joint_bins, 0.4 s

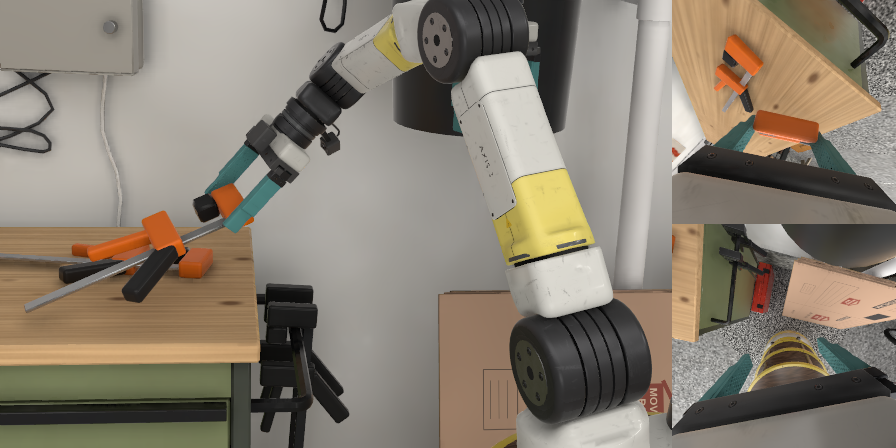R joints -22 10 -1 79 -9 94 21, 510 -58 1276, 0 0 -100, 0 -100 0, 110. L joints -14 27 -10 86 -50 61 -67, 700 288 1140, 28 59 -75, -96 15 -25, 86. Camera -753 1002 1566, 82 -51 -27, -52 -85 3

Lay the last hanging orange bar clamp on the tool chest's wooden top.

128 128 128 128 128 128 128 255 118 154 104 153 74 97 150 176
